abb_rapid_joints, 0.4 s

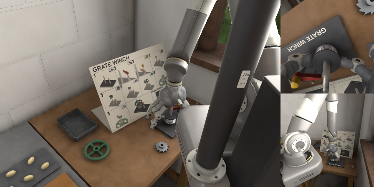R joints -8 33 17 140 -51 15 -36, 364 139 46, 0 -1 -100, -20 98 -1, 49, tips 0 -39 164, 30 95 176, 0 33 160, -30 95 176. Torso joints 870. Base. Camera -357 339 726, 80 -7 -60, -7 -100 2
MoveAbsJ [-8.0,32.8,17.4,139.7,-51.2,15.1,-35.7], vmax, fine, tool0;
g_MoveTo 49.1;
Set_thumb [0.0,-38.9,163.8];
Set_index [30.3,95.1,176.5];
Set_middle [0.0,33.5,160.4];
Set_ring [-30.3,94.5,176.1];
Set_torso [870.0];
Set_base [0.0,0.0,0.0];

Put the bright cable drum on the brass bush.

MoveAbsJ [-7.6,32.6,17.9,139.7,-51.0,15.5,-36.1], vmax, fine, tool0;
g_MoveTo 64.0;
Set_thumb [0.0,-47.9,175.4];
Set_index [30.3,103.1,172.5];
Set_middle [0.0,44.0,173.7];
Set_ring [-30.3,103.6,172.1];
Set_base [-0.2,0.0,0.0];
